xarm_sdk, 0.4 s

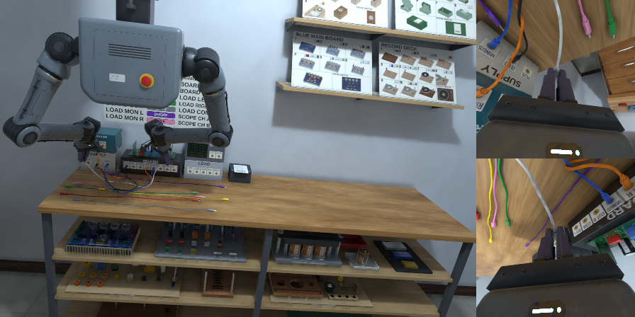R 392 -95 926, 28 -32 -91, 75 66 0, 10. L 392 318 910, 29 31 -91, -72 70 1, 10. Base. Camera -1291 -240 1549, 94 -12 -32, -9 -99 11
right.set_servo_cartesian([392.3, -95.1, 926.2, -179.8, 25.1, 131.5])
right.set_gripper_position(91)
left.set_servo_cartesian([392.2, 318.2, 909.8, 179.7, 25.1, -134.4])
left.set_gripper_position(91)
base.move(0.0, 0.0, 0.0)

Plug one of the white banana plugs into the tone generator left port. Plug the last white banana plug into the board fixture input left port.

right.set_servo_cartesian([402.0, -20.4, 922.8, -179.8, 24.8, 148.2])
right.set_gripper_position(1)
left.set_servo_cartesian([409.2, 312.6, 937.7, 179.7, 25.1, -151.4])
left.set_gripper_position(0)
